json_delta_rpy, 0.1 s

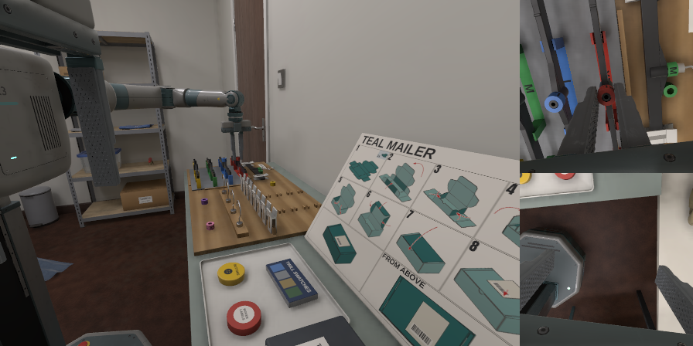R 457 -392 277, 0 0 -100, 0 -100 0, 128. L 566 535 95, 0 0 -100, 97 24 0, 21. Base. Camera 612 -589 352, 5 96 -29, 100 -6 -3

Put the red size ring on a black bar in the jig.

{"left": {"position": {"x": -0.1, "y": 0.0, "z": -0.5}, "grip": 0.26}}
